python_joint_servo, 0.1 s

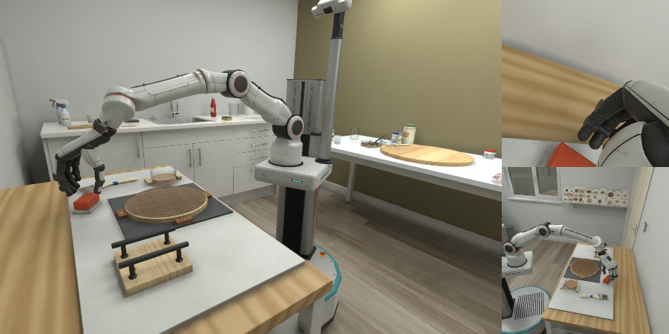R joints 23 53 52 -39 53 29, 812 -373 84, -1 1 -100, 60 -80 -1, 57, tips 22 27 177, 29 106 178, 6 106 178, -17 107 173, -39 109 155. Torso joints 466. Base. Camera 1226 455 395, -84 -47 -29, -49 87 2
arm.servo_j([0.404, 0.929, 0.904, -0.681, 0.925, 0.511])
arm.gripper.move(0.057)
arm.move_thumb(0.022, 0.027, 0.177)
arm.move_index(0.029, 0.106, 0.178)
arm.move_middle(0.006, 0.106, 0.178)
arm.move_ring(-0.017, 0.107, 0.173)
arm.move_little(-0.039, 0.109, 0.155)
torso.move(0.466)
base.move(0.000, 0.000, 0.000)

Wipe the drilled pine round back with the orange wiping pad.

arm.servo_j([0.404, 0.947, 0.935, -0.690, 0.874, 0.561])
arm.gripper.move(0.038)
arm.move_thumb(0.022, 0.037, 0.177)
arm.move_index(0.029, 0.093, 0.178)
arm.move_middle(0.006, 0.094, 0.178)
arm.move_ring(-0.017, 0.095, 0.173)
arm.move_little(-0.039, 0.098, 0.155)
